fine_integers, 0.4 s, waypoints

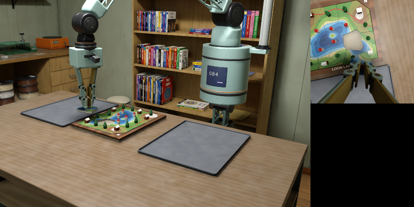R 898 -289 894, 1 -1 -100, 94 -35 1, 12. Camera 1838 663 1298, -81 -51 -29, -54 84 2
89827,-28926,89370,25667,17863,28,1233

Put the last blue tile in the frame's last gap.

88294,-20832,88080,26640,16681,18,47
